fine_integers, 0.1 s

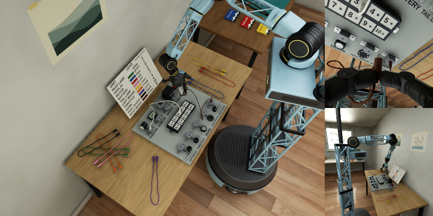R 580 38 237, -43 -5 -90, 21 -98 -4, 4, tips 0 -17 159, 30 102 174, 0 10 161, -30 103 173. Base. Camera 468 1057 1657, 13 -51 -85, -97 -26 0
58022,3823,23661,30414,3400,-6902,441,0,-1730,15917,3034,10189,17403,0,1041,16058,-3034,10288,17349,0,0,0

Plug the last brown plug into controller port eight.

56782,7637,19663,29014,5561,-9306,0,0,-28,14717,3034,10784,16991,0,-1351,14497,-3034,10774,17014,-1,-1,2
